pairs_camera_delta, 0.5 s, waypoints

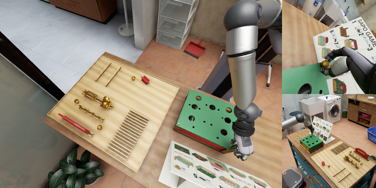R 392 223 584, 3 48 88, 21 85 -48, 28, tips 13 19 105, 20 59 105, 6 60 105, -8 34 55. Base. Camera 748, -3 -48 -88

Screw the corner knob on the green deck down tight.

position x=+0 y=+0 z=+1 rotation rx=+0.2 ry=+1.9 rz=+3.2 grip=-11 thumb thumb_x=+0 thumb_y=+6 thumb_z=+0 index index_x=+0 index_y=-5 index_z=+0 middle middle_x=+0 middle_y=-5 middle_z=+0 ring ring_x=+0 ring_y=+0 ring_z=-1 | base forward=+0 left=+0 turn_left=+0.0
